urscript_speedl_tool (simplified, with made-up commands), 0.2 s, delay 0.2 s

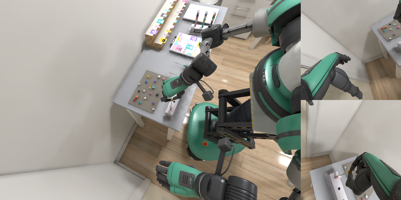R 40 569 240, 0 100 -1, -97 0 -22, 2, tips 17 34 106, 18 57 108, 7 45 66, -10 41 59, -22 41 54. L 42 521 -38, 0 100 0, 98 0 -22, 96, tips 15 12 123, 21 -106 124, 4 -106 125, -13 -107 122, -28 -104 102. Base. Camera 1537, -9 92 39, 100 10 0

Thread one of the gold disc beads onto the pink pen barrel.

right: speedl(in_tool([0.001, 0.000, 0.002, 0.00, 0.00, 0.00]), a=5)
right: rq_move(255)
right: set_thumb([0.000, 0.000, 0.000])
right: set_index([0.000, 0.000, 0.000])
right: set_middle([0.000, 0.000, 0.000])
right: set_ring([0.000, 0.000, 0.000])
right: set_little([0.000, 0.000, 0.000])
left: speedl(in_tool([0.000, 0.000, 0.000, 0.00, 0.00, 0.00]), a=5)
left: rq_move(0)
left: set_thumb([0.000, 0.000, 0.000])
left: set_index([0.000, 0.000, 0.000])
left: set_middle([0.000, 0.000, 0.000])
left: set_ring([0.000, 0.000, 0.000])
left: set_little([0.000, 0.000, 0.000])
set_base([0.000, 0.000, 0.00])
